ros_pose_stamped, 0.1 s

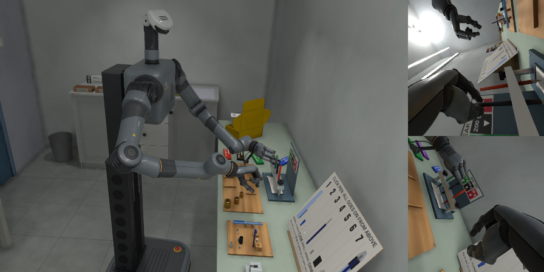R 555 -238 150, 53 -4 -85, 67 64 39, 8, tips 16 29 124, 25 63 125, 6 44 75, -13 40 67. L 663 28 146, 95 -25 -20, 14 89 -43, 0, tips 17 -36 124, 24 -56 125, 6 -45 65, -13 -42 58. Base. Camera 489 -1420 897, -12 90 -41, 99 15 4
right_pose: {position: {x: 0.5547, y: -0.2378, z: 0.1500}, orientation: {x: 0.413, y: 0.868, z: 0.100, w: 0.257}}
right_gripper: {position: 0.0079}
right_thumb: {thumb_x: 0.0164, thumb_y: 0.0291, thumb_z: 0.1235}
right_index: {index_x: 0.0250, index_y: 0.0631, index_z: 0.1250}
right_middle: {middle_x: 0.0056, middle_y: 0.0438, middle_z: 0.0751}
right_ring: {ring_x: -0.0131, ring_y: 0.0402, ring_z: 0.0673}
left_pose: {position: {x: 0.6634, y: 0.0282, z: 0.1455}, orientation: {x: -0.080, y: 0.770, z: -0.221, w: 0.593}}
left_gripper: {position: 0.0000}
left_thumb: {thumb_x: 0.0171, thumb_y: -0.0361, thumb_z: 0.1237}
left_index: {index_x: 0.0243, index_y: -0.0556, index_z: 0.1246}
left_middle: {middle_x: 0.0056, middle_y: -0.0447, middle_z: 0.0654}
left_ring: {ring_x: -0.0134, ring_y: -0.0419, ring_z: 0.0583}
base: {forward: 0.0000, left: 0.0000, turn_left: 0.000}

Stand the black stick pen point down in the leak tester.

right_pose: {position: {x: 0.5546, y: -0.2379, z: 0.1501}, orientation: {x: 0.414, y: 0.868, z: 0.101, w: 0.256}}
right_gripper: {position: 0.0081}
right_thumb: {thumb_x: 0.0163, thumb_y: 0.0293, thumb_z: 0.1235}
right_index: {index_x: 0.0249, index_y: 0.0632, index_z: 0.1250}
right_middle: {middle_x: 0.0056, middle_y: 0.0437, middle_z: 0.0751}
right_ring: {ring_x: -0.0131, ring_y: 0.0402, ring_z: 0.0667}
left_pose: {position: {x: 0.6635, y: 0.0283, z: 0.1399}, orientation: {x: -0.080, y: 0.770, z: -0.221, w: 0.593}}
left_thumb: {thumb_x: 0.0176, thumb_y: -0.0396, thumb_z: 0.1227}
left_index: {index_x: 0.0238, index_y: -0.0521, index_z: 0.1236}
left_ring: {ring_x: -0.0132, ring_y: -0.0412, ring_z: 0.0591}
